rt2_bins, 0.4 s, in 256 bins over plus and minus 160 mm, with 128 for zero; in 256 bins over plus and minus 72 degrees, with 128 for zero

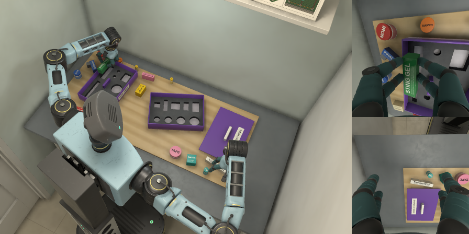R 353 -370 218, 0 0 -100, -25 97 0, 112, tips 19 -66 131, 19 66 131, -19 66 131, -19 -66 131. L 504 494 113, -7 27 -96, 19 -94 -28, 24, tips 19 20 130, 19 -21 131, -19 -20 131, -19 20 130. Base. Camera -223 -514 1555, 41 30 -86, 64 -77 3

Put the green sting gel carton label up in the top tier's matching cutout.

0 128 128 128 128 128 128 0 128 128 128 128 128 128 128 128 128 128 128 128 128 128 125 128 128 128 234 128 128 128 128 128 128 128 128 128 128 128 128 128 128 128
